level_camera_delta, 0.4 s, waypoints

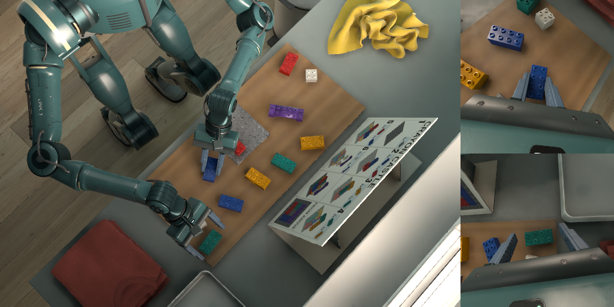R -80 1650 312, 51 79 -34, -55 0 -83, 86. L -79 1680 514, -16 79 -59, -96 0 26, 31. Base. Camera 1711, -2 95 31, 100 2 0

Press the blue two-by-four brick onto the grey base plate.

R500500500 L501485501500500500489 B500500500
